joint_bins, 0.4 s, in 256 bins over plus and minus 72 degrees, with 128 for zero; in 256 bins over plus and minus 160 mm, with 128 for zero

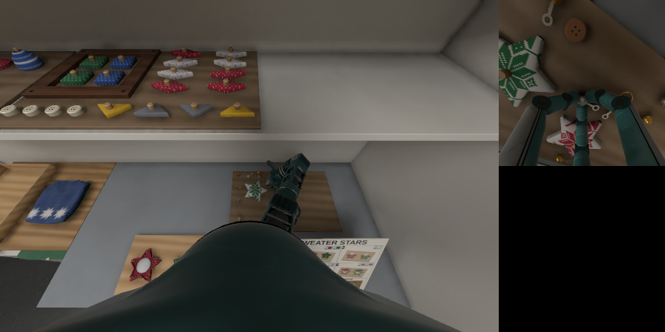R joints 26 35 48 36 -101 65, 511 -141 27, 0 0 -100, 1 -100 0, 12, tips 0 -14 152, 13 7 152, -13 7 152. Torso joints 748. Base. Camera 102 0 832, 56 0 -83, 1 -100 0

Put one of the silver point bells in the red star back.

128 126 139 129 120 134 0 128 128 128 128 128 128 128 128 128 128 128 128 128
